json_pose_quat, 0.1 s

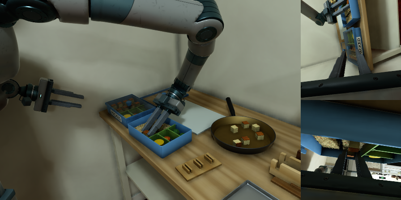R 289 -431 45, -55 61 -57, -75 -67 0, 28. L 375 -139 157, 42 -79 -45, -25 37 -89, 30. Base. Camera -441 -532 512, 91 10 -41, 7 -99 -9
{"right": {"position": [0.289, -0.431, 0.045], "rotation": [0.188, -0.808, 0.363, 0.423], "gripper": 0.028}, "left": {"position": [0.375, -0.139, 0.157], "rotation": [0.116, -0.224, 0.820, -0.514], "gripper": 0.030}, "base": [0.000, 0.000, 0.000]}

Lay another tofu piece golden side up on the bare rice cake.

{"right": {"position": [0.290, -0.435, 0.072], "rotation": [0.188, -0.811, 0.365, 0.416]}}
